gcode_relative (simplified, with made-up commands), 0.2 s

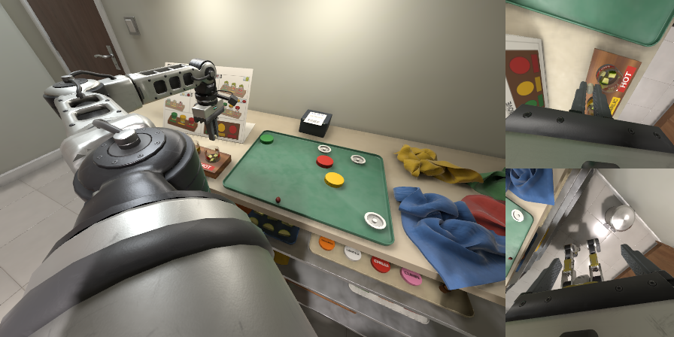R 372 -155 316, 0 0 -100, 0 -100 0, 110. L 211 636 102, 1 0 -100, -77 -64 0, 13. Base. Head 63 42. Camera 79 74 439, 34 66 -66, 89 -46 0

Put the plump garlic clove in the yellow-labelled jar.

T2 G91 G1 X-48.0 Y15.3 Z4.0 A0.3 B0.3 C-0.9 S9.8
